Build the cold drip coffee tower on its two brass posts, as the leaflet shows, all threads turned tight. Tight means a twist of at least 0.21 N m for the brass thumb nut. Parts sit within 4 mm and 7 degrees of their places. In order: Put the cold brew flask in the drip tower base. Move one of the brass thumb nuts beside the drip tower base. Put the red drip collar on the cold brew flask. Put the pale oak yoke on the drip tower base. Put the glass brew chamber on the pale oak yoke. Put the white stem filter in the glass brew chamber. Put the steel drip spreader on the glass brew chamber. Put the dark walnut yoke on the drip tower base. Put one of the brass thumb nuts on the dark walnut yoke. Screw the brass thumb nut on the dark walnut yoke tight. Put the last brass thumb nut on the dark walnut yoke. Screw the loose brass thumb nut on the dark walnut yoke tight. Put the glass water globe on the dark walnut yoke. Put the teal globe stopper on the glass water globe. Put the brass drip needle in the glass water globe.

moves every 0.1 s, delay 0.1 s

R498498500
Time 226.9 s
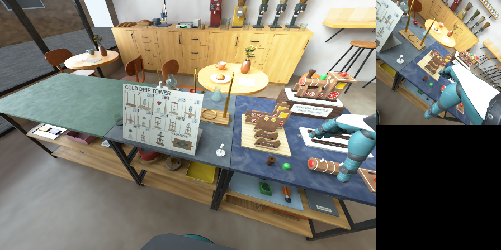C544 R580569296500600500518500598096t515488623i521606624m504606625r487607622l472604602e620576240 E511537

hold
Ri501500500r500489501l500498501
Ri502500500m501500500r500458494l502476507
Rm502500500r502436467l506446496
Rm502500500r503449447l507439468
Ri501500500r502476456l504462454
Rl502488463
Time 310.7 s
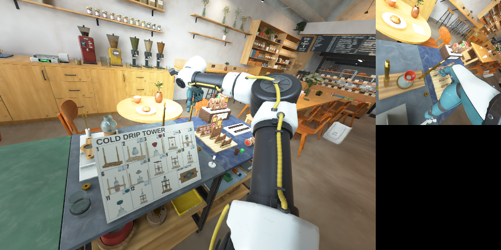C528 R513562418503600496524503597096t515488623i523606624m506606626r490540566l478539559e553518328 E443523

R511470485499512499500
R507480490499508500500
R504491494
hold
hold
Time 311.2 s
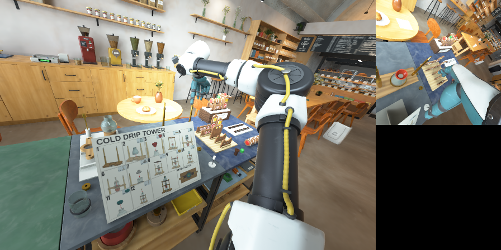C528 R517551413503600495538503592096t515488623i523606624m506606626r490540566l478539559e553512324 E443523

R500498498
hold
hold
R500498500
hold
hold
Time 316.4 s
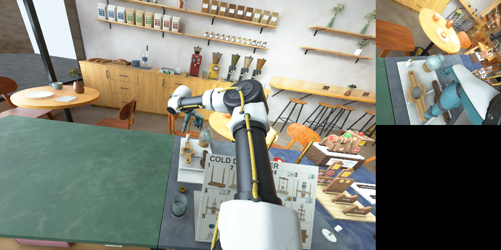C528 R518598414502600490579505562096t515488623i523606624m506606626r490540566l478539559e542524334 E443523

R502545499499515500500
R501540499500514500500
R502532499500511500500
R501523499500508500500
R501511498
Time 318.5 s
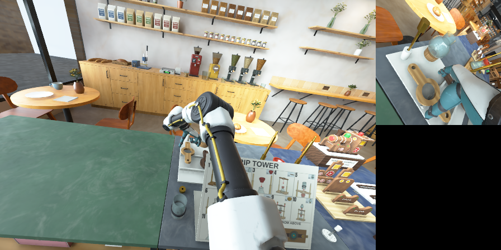C528 R519624415499599489592506539096t515488623i523606624m506606626r490540566l478539559e522536340 E443523

R501520498t500510501i500492501m500494499
R501517498t500516501i500485501m500488499
R501512497i500486501m500488500
R500506498t500505500i500496500m500489500
Rt500498500i500501500m500494500
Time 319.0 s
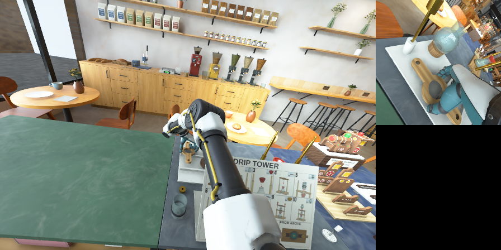C528 R519633414499599488592506538079t515500624i524594625m506595625r490540566l478539559e518542340 E443523

Rt500508500i500497500m500498500
Rt500519500i500492500m500495500r500500498l500501498
R501498497t501529499i499488501m500491500r500500497l501500497
R501498497t501528499i499487501m500488500l501501497
Ri499486501m500487500r500500497l501501498
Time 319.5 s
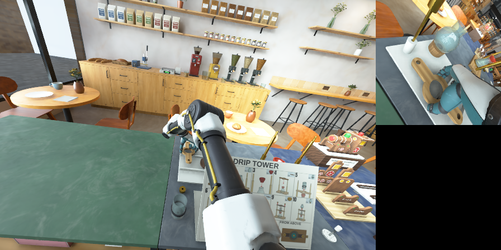C528 R519634415499599489592506538077t515502624i524594625m506594625r490540564l479539557e517542341 E443523

Rr500500497l501501498
Rl500500498
Rt501527498r500500497l500500498
R501497498
R501489498r500501497l500501498
R500478498500499500500
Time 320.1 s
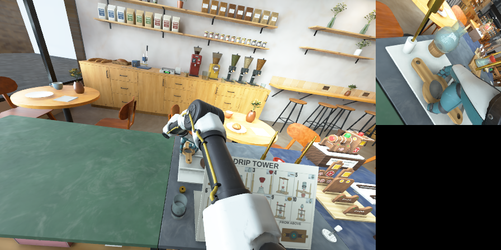C528 R519633415499599488592505538077t515502624i524593625m506594625r490540559l479540553e517542341 E443523

R499466498500493500500
R497458498501487500500r499501499l500501499
R493453500501483500500
R488452502501481500500
R484453506500480500500t502525499r500501499
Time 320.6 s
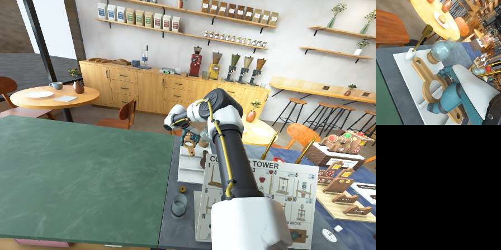C528 R517617415501599489585505553077t515503624i524594625m506594625r490542557l478542551e529532338 E443523

R483456508500480500500
R485455510501480500500
R489454509501481501500
R491453508501481501500t502527499r500501499
R491454507501481501500
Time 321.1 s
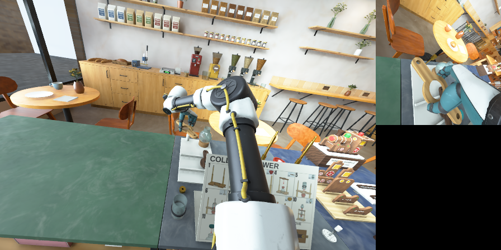C528 R509594420504599491561505579077t515502624i524593625m506594625r490542556l478542551e534523334 E443523

R490455507501481500500
R489456506500481500500
R489461505500484500500
R490470503501487501500
R494482501
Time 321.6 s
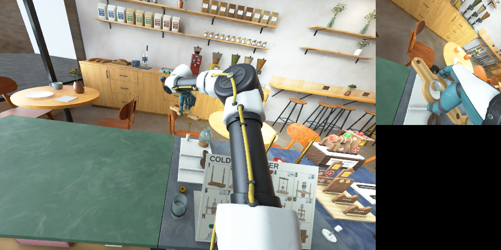C528 R504572425506600493532505595077t516502625i524593625m506594625r490543556l478542551e532516331 E443523

hold
R500498498500500500500
hold
R501497497
R502491497t501527498i498485501m501487499e499497501
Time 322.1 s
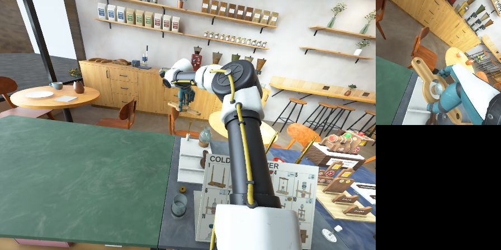C528 R502568425506600494525504597077t516502625i524593625m506594625r490543556l478542551e531515330 E443523

R502483497e498489500
R502474497501500501500e495481498
R501470497e492479498
R501471497e490480499
R500477498e491483500
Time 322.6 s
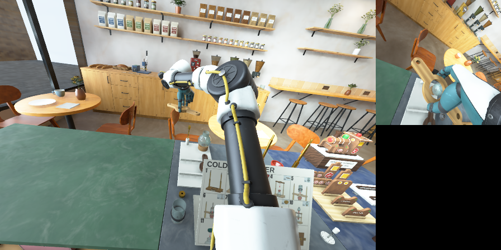C527 R499567427505600495525504597077t515502624i524593626m506594625r490543556l478542551e527515331 E443523

R499480498e491484500
R500481498e491485501
R500482498500500499500e492486501
R500488498e493488502
R499495498
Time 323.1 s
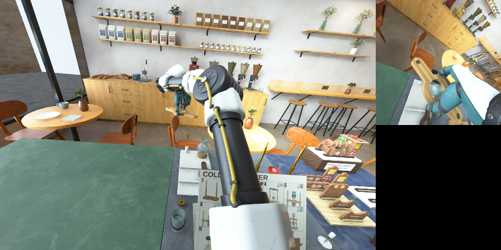C526 R493569431506600494525504597077t515502624i524593626m506594625r490543556l478542551e518517333 E443523

hold
hold
hold
hold
B499500500
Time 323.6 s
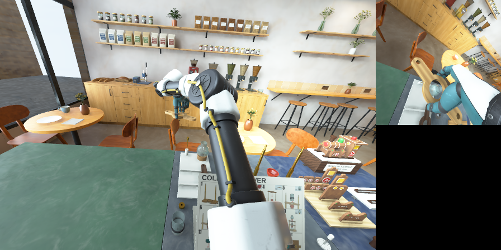C526 R491571431506600494525504597077t515502624i524593626m506594625r490543556l478542551e516518334 E443523

B496498499
B491496498
B486494496
B481491495
B475488493
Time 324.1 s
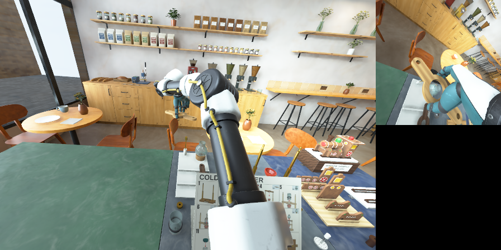C526 R492571431507600494525504597077t515502624i524593626m506594625r490543556l478542551e518518334 E443523

B470487492
B466485491
B462483490
B459481489
B456481489
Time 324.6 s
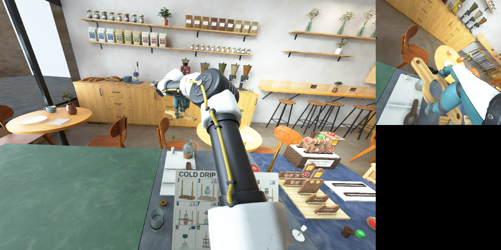C526 R492571431506600494525504597077t515502624i524593626m506594625r490543556l478542551e518518334 E443523

B452479488
B450478487
Rt500527498 B449477486
B448477486
B448477486
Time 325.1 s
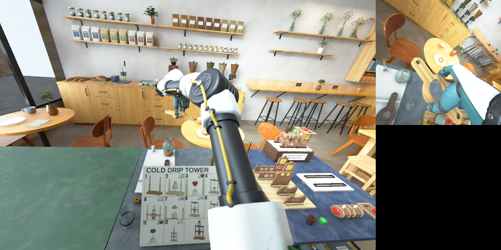C526 R492571431506600494525504597077t515502624i524593626m506594625r490543556l478542551e517518334 E443523

B448477486
B448477487
B450478487
B452479487
B454480488
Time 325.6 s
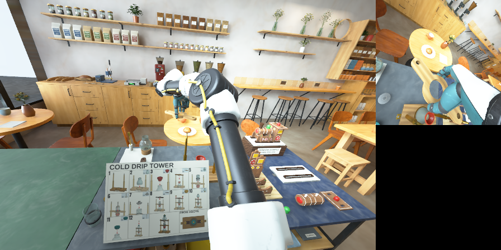C526 R491571431506600494525504597076t514502624i524593626m506594625r490543556l478542551e516518334 E443523

B457481489
B461482490
B465484490
B469486492
B474489493
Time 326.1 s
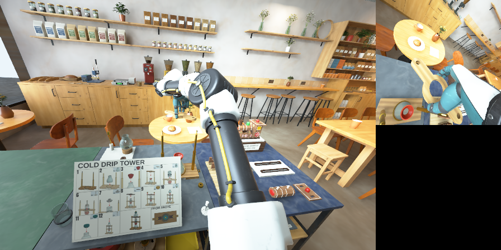C526 R491571431506600494525504597076t514502624i524593626m506594625r490543556l478542551e515518334 E443523

B479491494
B484493496
Rt502527498 B488494497
hold
hold
